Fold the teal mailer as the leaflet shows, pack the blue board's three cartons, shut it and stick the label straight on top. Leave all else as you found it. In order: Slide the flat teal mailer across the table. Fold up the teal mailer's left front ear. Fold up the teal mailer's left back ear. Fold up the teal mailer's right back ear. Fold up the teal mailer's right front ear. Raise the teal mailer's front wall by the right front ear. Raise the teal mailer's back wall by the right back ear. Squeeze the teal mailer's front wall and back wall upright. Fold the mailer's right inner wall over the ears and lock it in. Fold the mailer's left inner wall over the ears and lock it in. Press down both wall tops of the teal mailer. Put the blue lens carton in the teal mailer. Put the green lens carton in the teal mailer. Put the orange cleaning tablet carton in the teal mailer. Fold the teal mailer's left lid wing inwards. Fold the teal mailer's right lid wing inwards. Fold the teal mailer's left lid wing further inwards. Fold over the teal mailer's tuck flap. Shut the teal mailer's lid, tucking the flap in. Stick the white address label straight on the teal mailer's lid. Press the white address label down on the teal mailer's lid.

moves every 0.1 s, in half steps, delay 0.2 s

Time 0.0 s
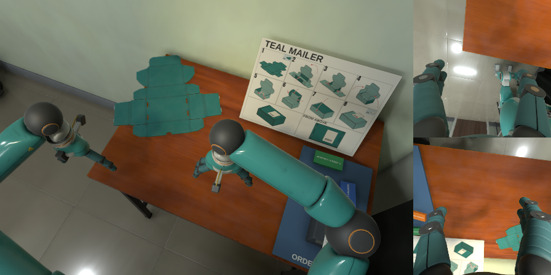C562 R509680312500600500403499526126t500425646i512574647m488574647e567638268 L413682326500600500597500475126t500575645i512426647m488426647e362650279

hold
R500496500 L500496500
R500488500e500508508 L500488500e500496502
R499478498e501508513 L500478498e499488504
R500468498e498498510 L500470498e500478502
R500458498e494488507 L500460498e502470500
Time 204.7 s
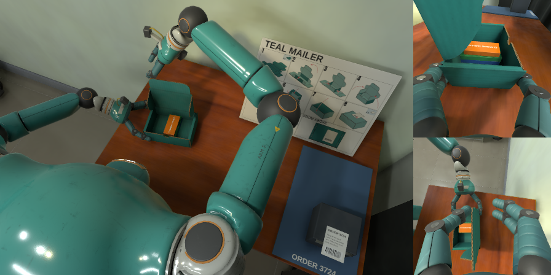C562 R459661395436576516522498598038t500472645i512526646m488526647e542632328 L449716379589542482479501402111t500565646i512438647m488437647e340675344

R522506501512498536500
R522510501512498538500
R520506501512498538500
R520508503512498536500
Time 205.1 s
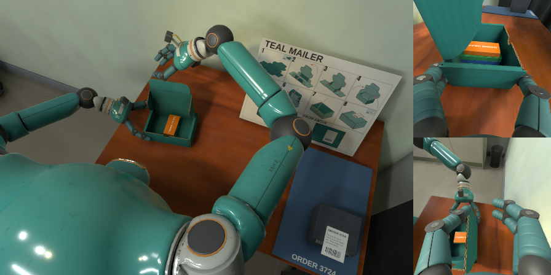C562 R464661395418554520521496598038t500472645i512526646m488526647e549645320 L449716379589542482479501402111t500565646i512438647m488437647e340675344

R518508502512498536500
R518508502510498535500
R518506502511498533500
R516506502510500529500
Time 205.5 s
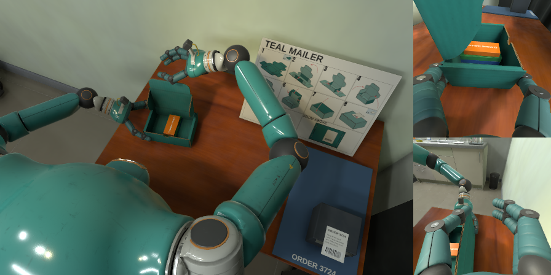C562 R468662396407529523522494597038t500472645i512526646m488526647e548659314 L449716379589542482479501402111t500565646i512438647m488437647e340675344

R510506502506500518500
R502502500503500507500
hold
hold
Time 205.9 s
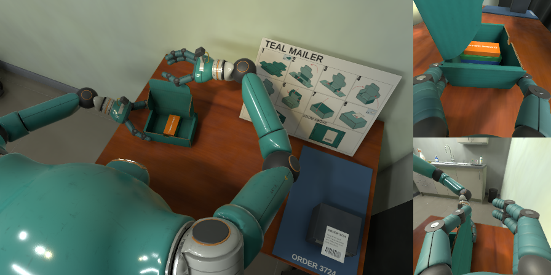C562 R471662396404514524523492597038t500472645i512526646m488526647e546666311 L449716379589542482479501402111t500565646i512438647m488437647e340675344

R500506502504500499500
R500512502507500497500
R498516501509498498500
R498514500509498498500
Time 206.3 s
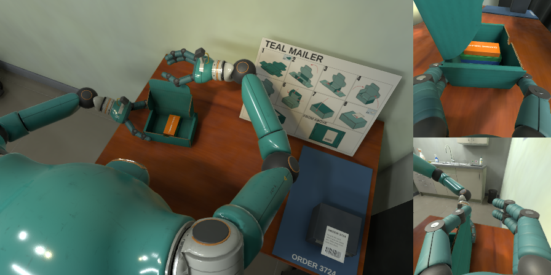C562 R470663396404514524523489597038t500472645i512526646m488526647e545667311 L449716379589542482479501402111t500565646i512438647m488437647e340675344

R500510500
hold
hold
R497506485505500497500
R493506470511500496500e521512472
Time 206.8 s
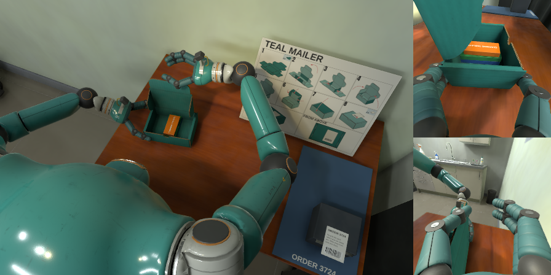C562 R470665396404514524522485597037t500472645i512526646m488526647e545668311 L449716379589542482479501402111t500565646i512438647m488437647e340675344

R492506463515500495500
R492506463520500494500
R493506470526500494500
R494508474530500493500t500499501
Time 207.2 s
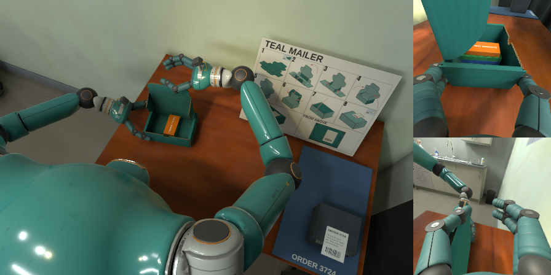C562 R469664390404514525521477595037t500473645i512526646m488526647e549671305 L449716379589542482479501402111t500565646i512438647m488437647e340675344

R496514481528500494500
R497520485522500495500
R496526483513500495500
R494534480509500496500t500496501
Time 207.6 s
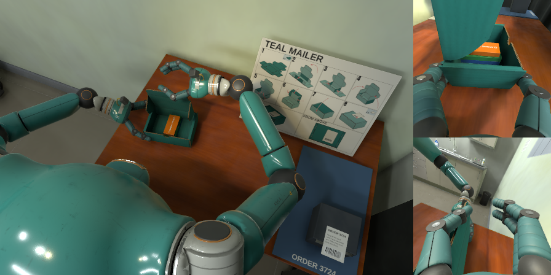C562 R468664385405512528521459589035t500475645i512526646m488526647e550674300 L449716379589542482479501402111t500565646i512438647m488437647e340675344

R493538476511500496500t500495501
R494538474517500496500t500495501
R493532470524500495500
R491534469528500494500t500497500
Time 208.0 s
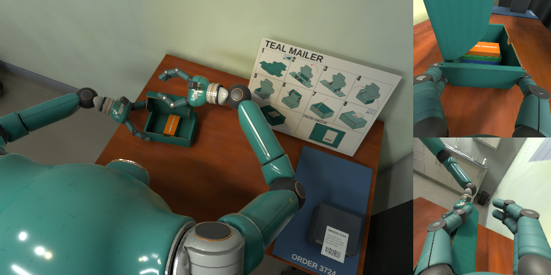C562 R466669380405512529519452585037t500473646i512526646m488526647e550679295 L449716379589542481479500402111t500565646i512438647m488437647e340675344

R492534472533500491500t500498500
R493534476537498490500
R495532478537498490500t500499500
R496530483537500492500e486524470
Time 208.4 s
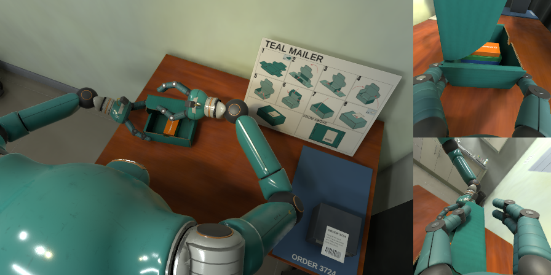C562 R465675373406511531517434573038t500471646i512526646m488526647e548685287 L449716379589542482479501402111t500565646i512438647m488437647e340675344

R495528487535500492500e485522474
R496524491528500492500t500499500
R499516496517500496500
hold
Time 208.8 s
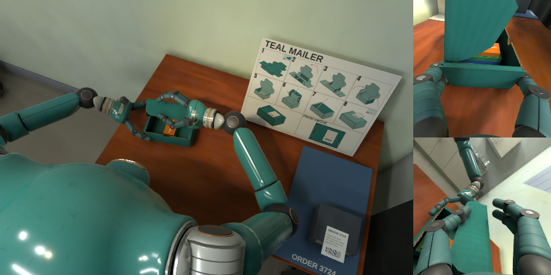C562 R464681370406508533512417554038t500472646i512526646m488526647e545690281 L449716379589542482479501402111t500565646i512438647m488437647e340675344

hold
Rt500499500
R500504502498500500500
R503508505489500502500
R505512505481502504500
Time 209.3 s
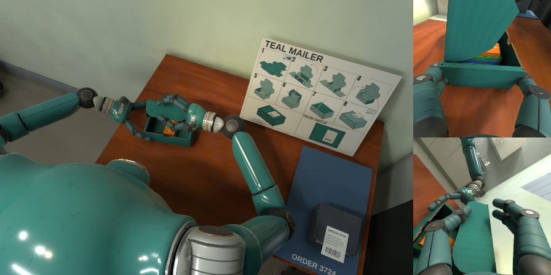C562 R464682370406507534511414550037t500472645i512526646m488526647e545691281 L449716379589542482479501402111t500565646i512438647m488437647e340675344

R502520499472506504500
R500528492471508502500
R498532489469510499500
R498534491470510495500t500501500
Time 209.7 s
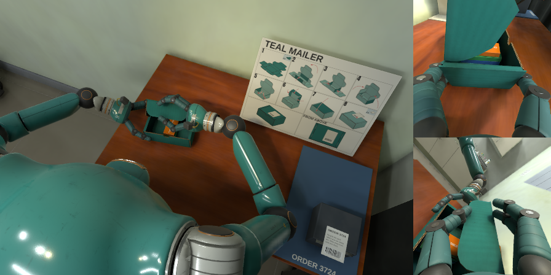C562 R464685370407510535515423562038t500472645i512526646m488528647e547689280 L449716379589542482479501402111t500565646i512438647m488437647e340675344

R499534494469512493500t500501500m500494499
R499530496471512493500m500494499
R500526498475512492500m500495499
R500522502478512489500
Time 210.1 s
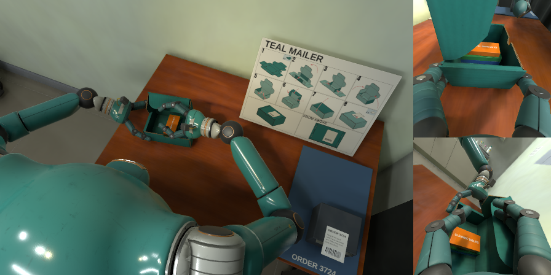C562 R464692368410522539517437576038t500472645i512526646m488528647e551686279 L449716379589542482479501402111t500565646i512438647m488437647e340675344

R501518504476512486500e526466522
R499516504475512486500
R500512502481512483500m500501500
R498510500488510483500m500502500
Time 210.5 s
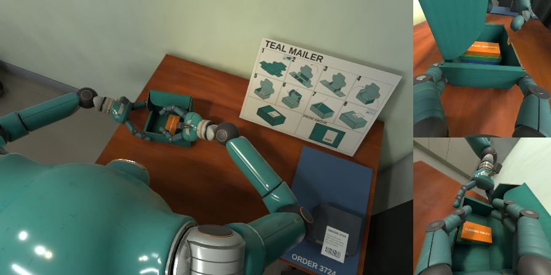C562 R464696368417536542519449584035t500472645i512526646m488523646e556680283 L449716379589542482480501402111t500565646i512438647m488437647e340675344

R499510498493508484500
R499510498496508489500m500502500
R497508495497504493500
R497508495m500502501
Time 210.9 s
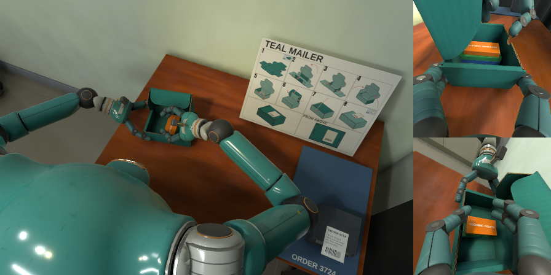C562 R464699368425549544520453586036t500472645i512526646m488525646e556678285 L449716379589542482480501402111t500565646i512438647m488437647e340675344

R497506493502500499500
R498508491
R500508484506500499500
R503508476511500498500
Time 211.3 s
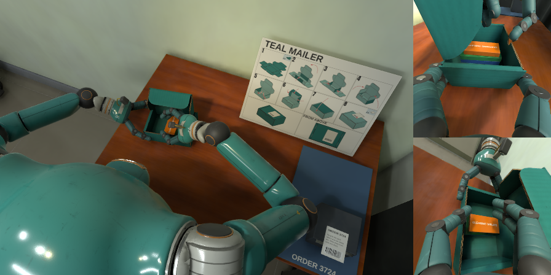C562 R464700366427551546520452585037t500472645i512526646m488527647e556679284 L449716379589542482480501402111t500565646i512438647m488437647e340675344

R500508473515498497500
R496512474517498496500
R495518478515500495500
R495520485511500498500
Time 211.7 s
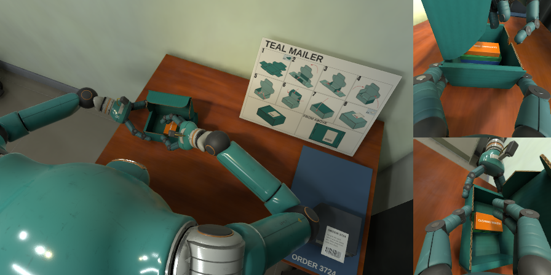C562 R464702362427547550519444581037t500472645i512526646m488527647e557682277 L449716379589542482479501402111t500565646i512438647m488437647e340675344

R496522491504500499500
R499520496
R499520498
R500518498
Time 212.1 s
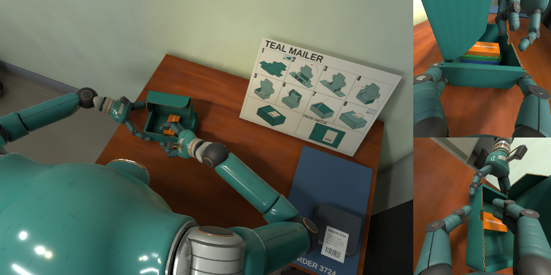C562 R463706359428545553518438577037t500472645i512526646m488527647e556684272 L449716379589542482479501402111t500565646i512438647m488437647e340675344

hold
hold
hold
R500476500498500501500
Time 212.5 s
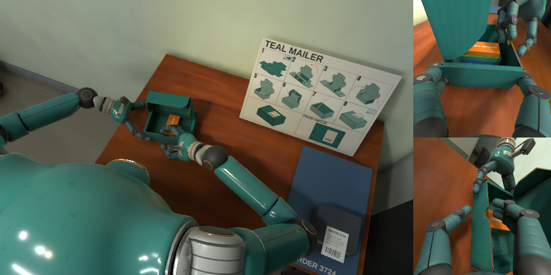C562 R463709358428545553518439577037t500472645i512526646m488527647e555685272 L449716379589542482479501402111t500565646i512438647m488437647e340675344

R499450498493500503500
R499428496484498509500
R500416498476496515500
R500412500473494520500e529450544
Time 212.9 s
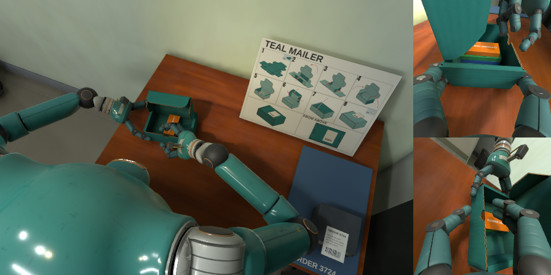C562 R463702357427546551519442579037t500472645i512526646m488527647e557682275 L449716379589542482479501402111t500565646i512438647m488437647e340675344

R500412502472494522500
R501412504470494524500
R503418507470494524500
R506434526470494524500
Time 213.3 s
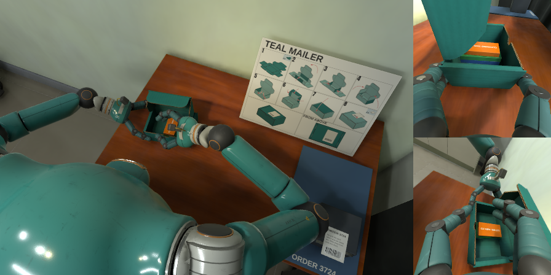C562 R463683357419544539522462590037t500472645i512526646m488527647e562672284 L449716379589542481479501402111t500565646i512438647m488437647e340675344

R513450550470496524500
R518470574470498524500
R521486585472498522500
R523498587475498521500
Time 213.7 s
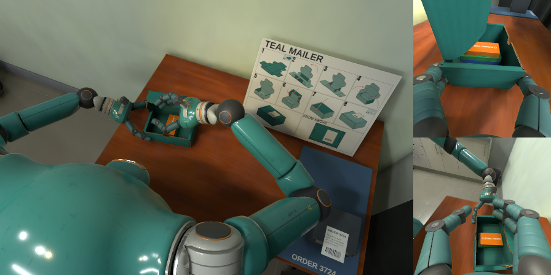C562 R464670364411537526523488597037t500472645i512526646m488527647e559669293 L449716379589542481479501402111t500565646i512438647m488437647e340675344

R520508581478500517500
R512528554485502511500
R502544525495502505500
R496552507
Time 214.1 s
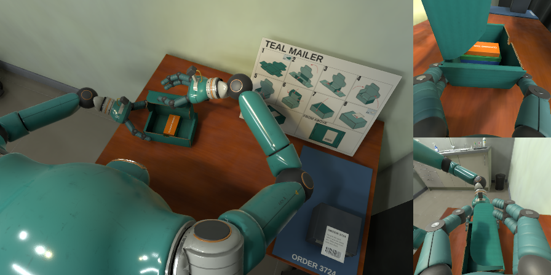C562 R468669381406528519522509597037t500472645i512526646m488527647e551670303 L449716379589542481479501402111t500565646i512438647m488437647e340675344

R496548501
R496542491
R494534482502500499500
R492526473509500496500
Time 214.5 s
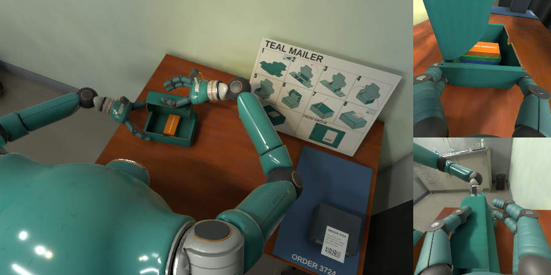C562 R468679383406527519522510597037t500472645i512526646m488527647e548675301 L449716379589542482479501402111t500565646i512438647m488437647e340675344

R492520473518500494500
R494520474527500492500
R494518474529500488500
R493518476529500488500
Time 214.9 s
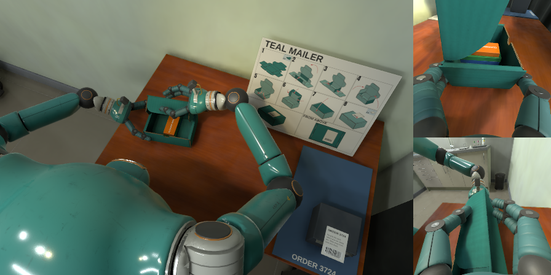C562 R466685377406528522523500597037t500472645i512526646m488527647e549679295 L449716379589542482479501402111t500565646i512438647m488437647e340675344

R494518480527500490500m500498499
R496520481527500492500e505512470
R496520483524500493500
R496514489513500495500m500497499
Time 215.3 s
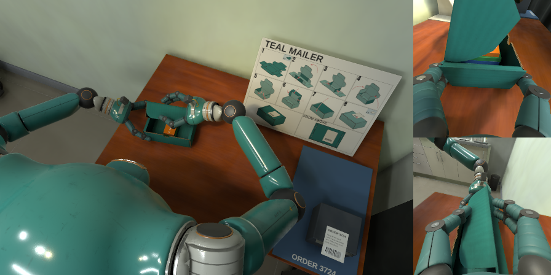C562 R465688373409530528522477595038t500472645i512526646m488528647e551682288 L449716379589542481479501402111t500565646i512438647m488437647e340675344

hold
Rm500496499
hold
R500504500500500500500m500495499
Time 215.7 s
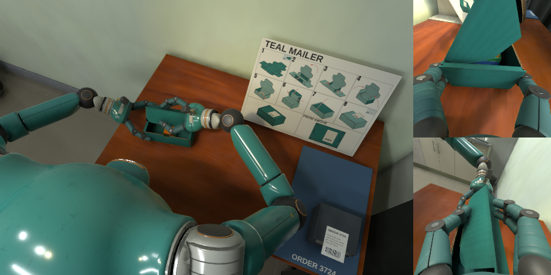C562 R465690371410530531522468592038t500472645i512526646m488528647e551683286 L449716379589542481479501402111t500565646i512438647m488437647e340675344

R497514493510500494500
R497524485519502490500
R497530485522504487500
R497528487520504484500t500501500
R497522493508506483500m500495499
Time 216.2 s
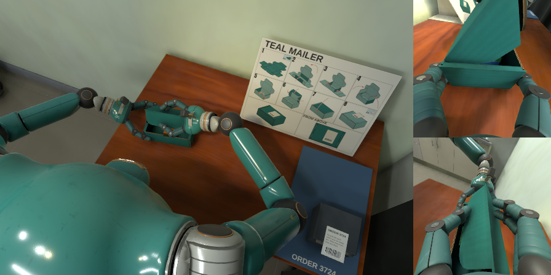C562 R464693369412531535521459589038t500472646i512526646m488528646e551685282 L449716379589542481479501402111t500565646i512438647m488437647e340675344

R498518500496510483500t500502500
R500514502492512480500m500494500
R500512500492512480500t500503500
R500512498491510484500
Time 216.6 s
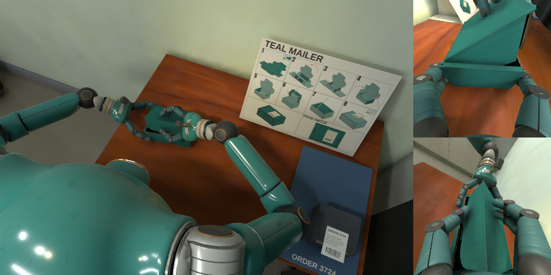C562 R464697367418540541520452585039t500471646i512526646m488528646e553683282 L449716379589542482479501402111t500565646i512438647m488437647e340675344

R500512498493508488500t500504499m500494499
R500512498498504491500
R499510498
R499510494
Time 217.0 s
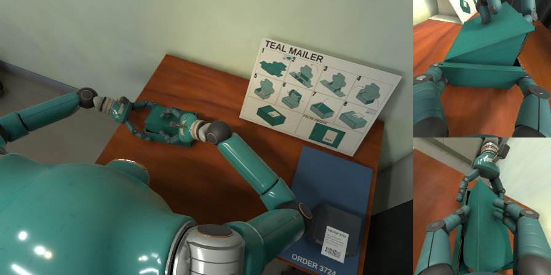C562 R463699367426550545520452586038t500472646i512526646m488527647e553682283 L449716379589542482479501402111t500565646i512438647m488437647e340675344

R500510492500502500500t500503499
R502510484504502499500t500503499
R503510476511500498500
R500512471515498497500t500501500
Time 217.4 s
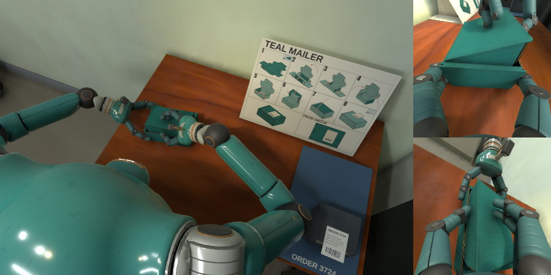C562 R463701365427550546520451585037t500473645i512526646m488528647e553683280 L449716379589542481479501402111t500565646i512438647m488437647e340675344

R496516472515500495500t500499500m500494498
R495518478513500497500t500498500
R495522485509500498500
R496524491504500499500
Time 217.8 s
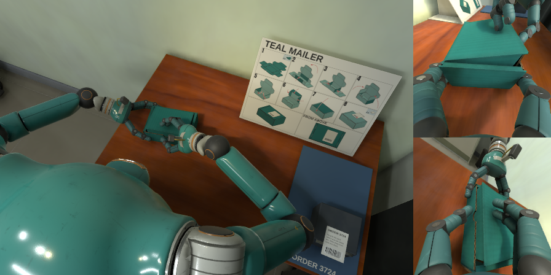C562 R463703360428546551518441579035t500474645i512526646m488526647e554686272 L449716379589542481479501402111t500565646i512438647m488437647e340675344

R497524493t500499501m500495499
R499522496
R499520498
R500514500
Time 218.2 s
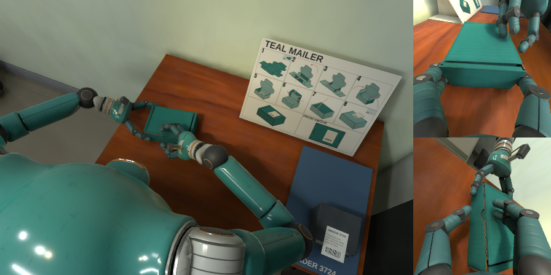C562 R463707358428545553518438576037t500472645i512526646m488527647e553687269 L449716379589542481479501402112t500566646i512438647m488437647e340675344

hold
hold
R500496502t500505499i500496500m500497499 L499506498t500490502i500510502m500509502
R501480502t500506500m500499500 L499504498t500497501i500503501m500503501
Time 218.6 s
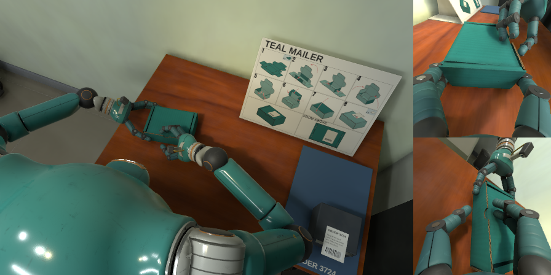C562 R463708358428544554518437576038t500472646i512526646m488528647e553688269 L449716379589542481479501402112t500566646i512438647m488437647e340675344

R506460510i500496500 Lt500501500i500499500m500499500
R513448513t500503499m500497500 Lt500502500i500498500m500498500
R521444517t500510496i500493498m500490498 L499502498t500503500i500497500m500497500
R524442520t500501500i500499500m500495500 L498496500t500504500i500496500m500496500
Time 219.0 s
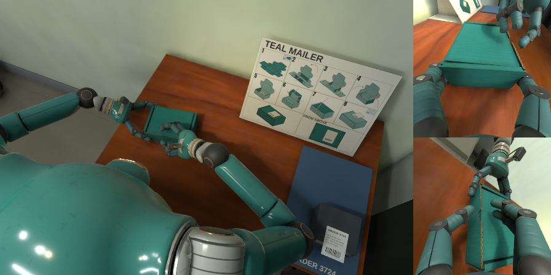C562 R464701359428545553518438577030t500478646i512522646m488526646e555685272 L449716378589542481479500402116t500568646i512435647m488435647e340675344

R523448518t500501500i500499500m500499500 L487484503t500510498i500487498m500489498
R517460514t500495502i500502501m500501501 L474472506t500509497i500487496m500488496
R508478508 L465460508500498500500t500509497m500490497
L467450509499494498500i500496498m500495498
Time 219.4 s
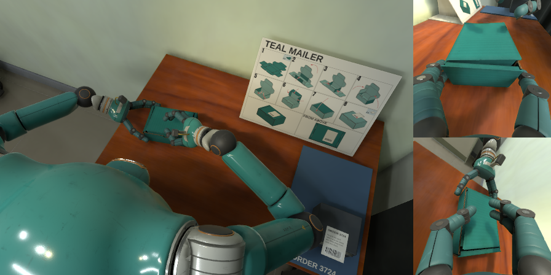C562 R469690362428545553517438577023t500480645i512520646m488522646e559680276 L446713379589542481479500402126t500576644i512424645m488425645e338673344

Rm500499500 L476444507495484495500
L489444504493474494500
L500448500491470494500
L504452499492470492500
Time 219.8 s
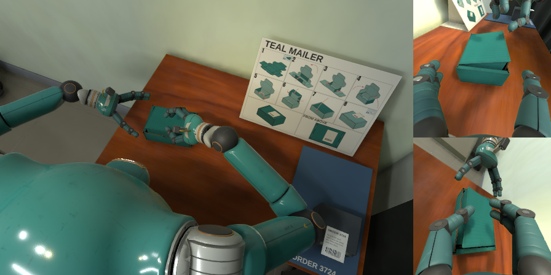C562 R469689363428545553518438577026t500478645i512521646m488521646e559679277 L441701380591540490491498400126t500582642i512420643m488420643e330666341

L506454499492468492500e472456496
L508454500494468492500
L509458498493472494500
L506464499493476494500
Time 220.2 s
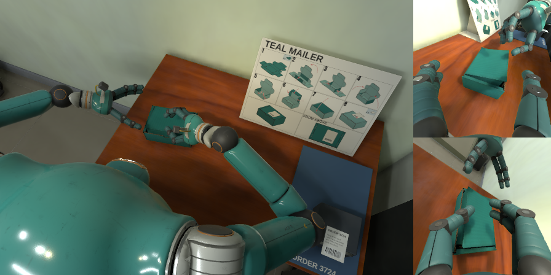C562 R469690363428545553518438577026t500478645i512521646m488521646e559679277 L442691381593534510513492401126t500582642i512420643m488420643e324656340

L504478501497486495500
L502492500499494498500
hold
hold
